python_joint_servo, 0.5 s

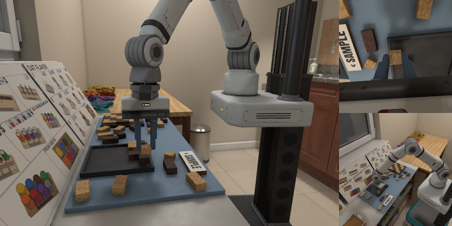R joints -47 45 94 0 40 -51, 457 423 73, 0 0 -100, 99 14 0, 24. Torso joints 488. Camera 432 945 278, -6 -97 -23, -100 6 1
arm.servo_j([-0.818, 0.790, 1.647, -0.005, 0.704, -0.888])
arm.gripper.move(0.024)
torso.move(0.488)

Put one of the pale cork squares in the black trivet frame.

arm.servo_j([-0.827, 0.826, 1.608, -0.002, 0.702, -0.881])
arm.gripper.move(0.000)
